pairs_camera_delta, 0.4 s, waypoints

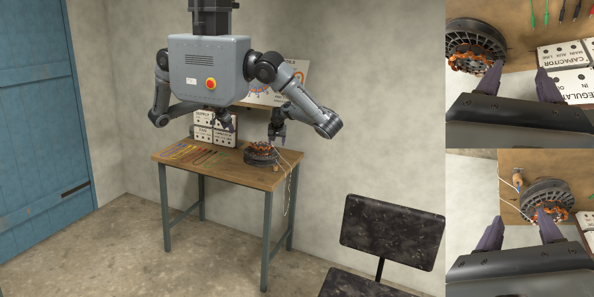R 294 -35 1870, 10 62 78, -98 -7 18, 60. L 35 -120 2072, 32 66 68, -61 -41 68, 60. Base. Camera 869, 0 -93 -37

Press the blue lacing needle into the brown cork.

done
